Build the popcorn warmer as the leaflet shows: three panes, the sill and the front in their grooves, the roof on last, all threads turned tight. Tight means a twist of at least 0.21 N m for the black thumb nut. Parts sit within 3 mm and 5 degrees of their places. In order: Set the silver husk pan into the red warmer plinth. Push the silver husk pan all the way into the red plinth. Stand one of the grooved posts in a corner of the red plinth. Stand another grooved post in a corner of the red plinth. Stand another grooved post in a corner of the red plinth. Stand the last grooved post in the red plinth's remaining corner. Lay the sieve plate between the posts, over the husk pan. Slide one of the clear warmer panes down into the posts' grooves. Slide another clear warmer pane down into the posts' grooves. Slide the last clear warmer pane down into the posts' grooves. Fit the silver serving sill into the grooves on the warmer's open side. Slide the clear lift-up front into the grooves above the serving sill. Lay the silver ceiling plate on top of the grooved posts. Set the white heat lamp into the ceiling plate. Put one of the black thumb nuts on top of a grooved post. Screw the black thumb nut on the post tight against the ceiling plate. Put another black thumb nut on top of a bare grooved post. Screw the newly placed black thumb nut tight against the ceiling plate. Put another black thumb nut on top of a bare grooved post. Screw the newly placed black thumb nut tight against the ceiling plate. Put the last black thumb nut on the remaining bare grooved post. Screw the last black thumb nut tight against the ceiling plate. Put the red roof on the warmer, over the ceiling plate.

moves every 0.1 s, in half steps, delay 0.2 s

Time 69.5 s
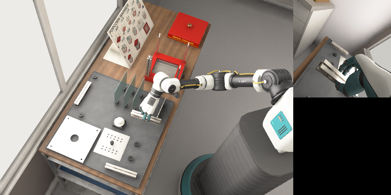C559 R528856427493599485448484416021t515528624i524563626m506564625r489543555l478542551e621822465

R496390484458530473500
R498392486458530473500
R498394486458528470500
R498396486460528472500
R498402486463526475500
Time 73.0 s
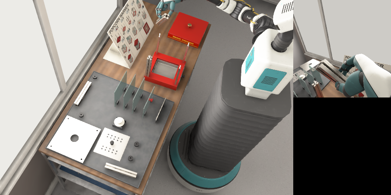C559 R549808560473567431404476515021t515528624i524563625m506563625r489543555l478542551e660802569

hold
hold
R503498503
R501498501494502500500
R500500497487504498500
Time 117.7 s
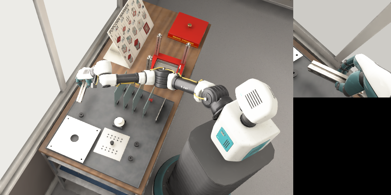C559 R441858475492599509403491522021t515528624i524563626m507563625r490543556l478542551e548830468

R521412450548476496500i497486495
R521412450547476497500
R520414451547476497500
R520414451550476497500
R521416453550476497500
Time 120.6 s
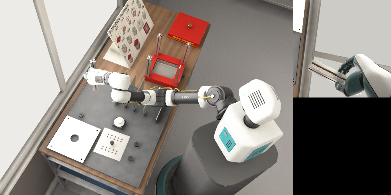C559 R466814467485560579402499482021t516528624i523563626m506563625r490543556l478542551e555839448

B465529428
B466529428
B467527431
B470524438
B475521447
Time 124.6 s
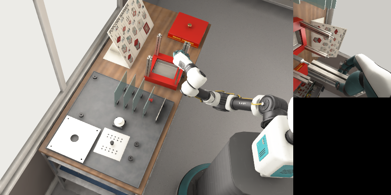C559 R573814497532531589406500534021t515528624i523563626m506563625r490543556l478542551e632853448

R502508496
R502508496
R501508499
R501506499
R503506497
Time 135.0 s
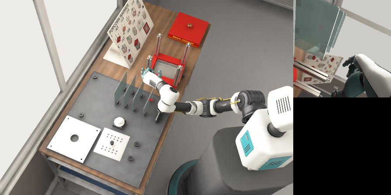C559 R530834480510533594400503510047t515506625i515591626m506543574r490540566l479539560e608863437

R445510406458470485500t500510500i500488500
R446516408458472485500t500501500i500497500
R446522411458472485500t501510498i501490498m500500498r500500498l500501498
R446530411458472485500t500500499i500496499m500501500r499500500l501500500
R446536411458472485500t500510498i501487498m500500498r500500499l500500499
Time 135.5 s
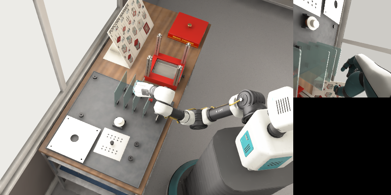C559 R516838456496564577403515482027t515518625i515577626m506543574r490540566l479539560e592857421

R447542412459472486500t499497501i499502501m500500501r500500501l500500501
R447548415459474486500t500506499i500495499m500500499r500500499l500500499
R449554416459474486500t500496501i499506501m500500502r500500501l500500501
R449558419459474486500m500500501
R450562424461476488500
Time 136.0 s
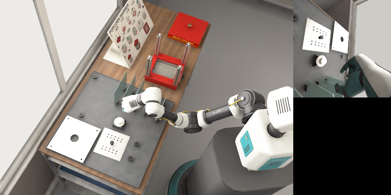C559 R500851432491588547414517453017t515525624i516569624m506544573r490540565l479539559e584852416

R450568424464476488500
R451572425464476488500
R457566434466478491500
R462556445471482492500
R474540461479488495500
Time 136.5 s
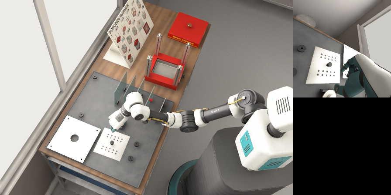C559 R487869410496599514429507430023t515521624i515574625m506544574r490540566l478539560e577845415

R485526476486494497500
R493512490
hold
hold
hold
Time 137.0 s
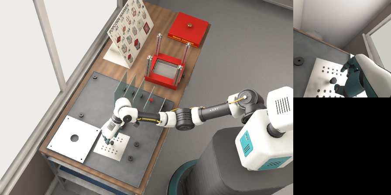C559 R482878402500600500435500424023t515521624i515574625m506544574r490540566l478539560e573840414

hold
hold
hold
R503498500
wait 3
R503502497
R503510497
R503524497
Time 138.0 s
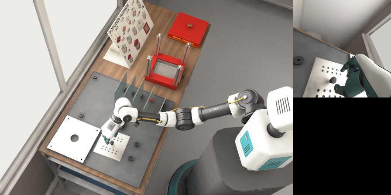C559 R482878403500600500435500424023t515521624i515574625m506544574r490540566l478539560e573840415

R501532499
R503538500
R503536500501498501500
R504528499
R503516497
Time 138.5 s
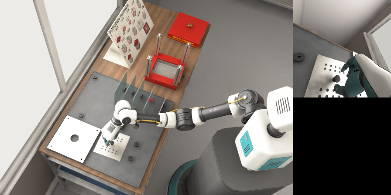C559 R482886403500600500435500424023t515521624i515574625m506544574r490540566l478539560e574841414

R501506499
hold
hold
Rt500506500i500495500
R503496497
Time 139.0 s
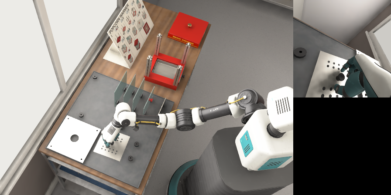C559 R482890403500600500435500424023t515521624i515574625m506544574r490540566l478539560e574841414

Ri500495500
Rt500505500i500495500
Ri500495500
Rt500504500i500495500
Rt500504500i500495500
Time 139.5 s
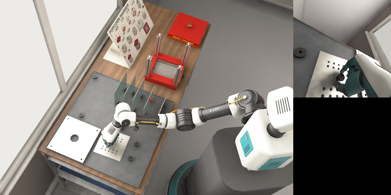C559 R482890403500600500435500424011t515529624i515566625m506543574r490540566l478539560e574841414

Rt499504500i500495500
Rt499504500i500495500
Rt500501499i500498499
Rt501508497i501491497m500500499r500500499l501500499
Rt502516494i503485494m500500497r500500497l501500497
R501494499t502520493i503481493
R503486500m500500497r500500497l501500497
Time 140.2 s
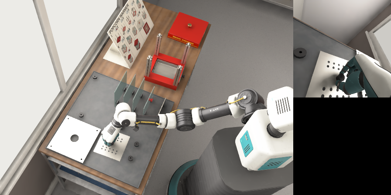C559 R482890403500600500435500424005t515533624i515561625m506544574r490540566l479539559e574841414

R503476500m500500497r500500497l501500497
R501460499m500500497r500500497
R501450499m500500497r500500497l500500498
R503454497m500500497r500500497l500500498
R503468497
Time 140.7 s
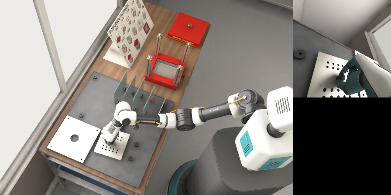C559 R482885403500600500435500424003t515534624i516560625m506544569r490540561l479539555e574841414

R503482497m500500497r500501498l500501498
hold
Rm500500497
R501494499m500501498r499501499l500501499
hold
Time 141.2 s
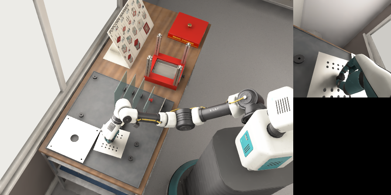C559 R482880403500600500435500424003t515534623i516560625m506544565r491540558l479540552e574841414

R503486500
R503474500m500500499r500501499l500501499
R505452509
R511428523
R519410543r500502499
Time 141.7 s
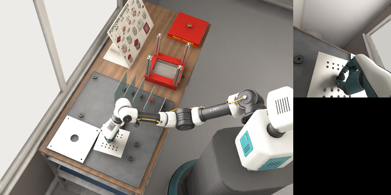C559 R482877403500600500435500424003t515534623i516560625m507545563r490542556l478541551e573840415

R524402563
R529402577497500500500
R533404587
R535408596
R535414596499502501500
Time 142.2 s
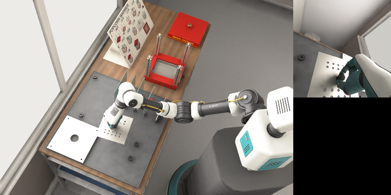C559 R487854418499600499435499424003t515534623i516560625m507545562r490543555l478542551e573837430

R537422597
R538428602499500501500
R539434606
R539440609497500500500
R541450610497500500500
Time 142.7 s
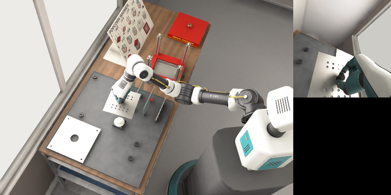C559 R496835444498600499435497424003t515534623i516560625m507545562r490543555l478542551e577827453

R542460612499500501500
R541468607499502501500
R538476599499502501500t503517494
R533484579499500501500
R522490553
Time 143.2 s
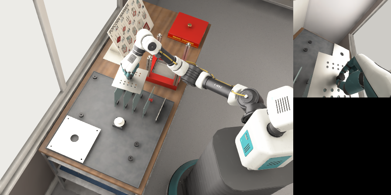C559 R506825474497600497434495425003t515534623i516560625m507545562r490543555l478542551e586816471

R513492526
hold
R504494499
R504496499
R504496499
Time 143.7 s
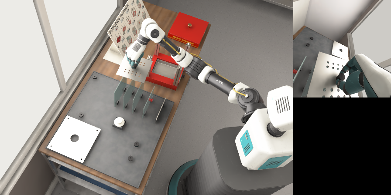C559 R510823484496600496434495425003t516534623i516560625m507545562r490543555l478542551e588813474

hold
hold
hold
R503494494
hold
hold
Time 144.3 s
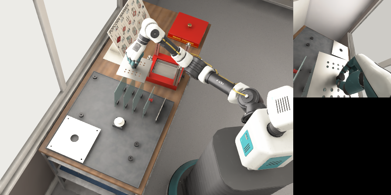C559 R510823484496600496434495425003t516534623i516560625m507545562r490543555l478542551e588813474

hold
B498499498
B492495494
B484489487
B476485480
B470481475
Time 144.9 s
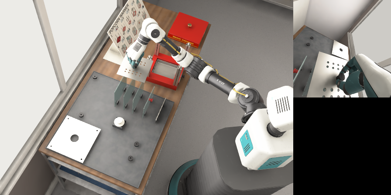C559 R512823486497600496434495425003t516534623i516560625m507545562r490543555l478542551e593813478

B466479473
B464477471
B466479472
B469481474
B475484479
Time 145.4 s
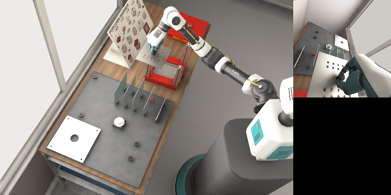C559 R542823513496600496426495433003t516534623i516560625m507545562r490543555l478542551e622813496

B482488484
B490494492
hold
hold
hold
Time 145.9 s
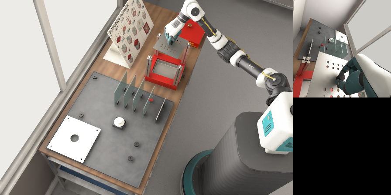C559 R561823526495600497423494437003t516534623i516560625m507545562r490543555l478542551e635813503

hold
hold
hold
hold
hold
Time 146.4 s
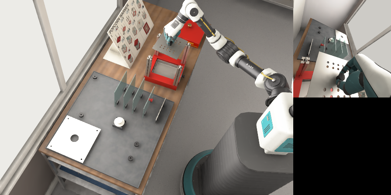C559 R560823526496600497423495437003t516534623i516560625m507545562r490543555l478542551e635813503

hold
R504502499
R506508500
R507514502
R506516500
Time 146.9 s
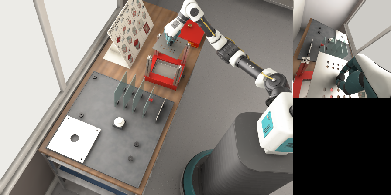C559 R560824526496600497423495437003t516534623i516560625m507545562r490543555l478542551e636813503

R506516500
R504512499
R504504499
hold
hold
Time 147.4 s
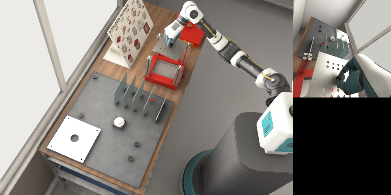C559 R561829527496600497423495437003t516534623i516560625m507545562r490543555l478542551e638815504

hold
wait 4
R504500499
R504506499
R504522499
R504540499
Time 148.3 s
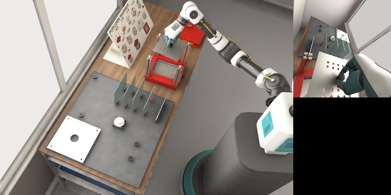C559 R561830527496600497423495437003t516534623i516560625m507545562r490543555l478542551e639815504

R504562499501500499500
R503576497
R502586496
R501590499500500497500
R501590499
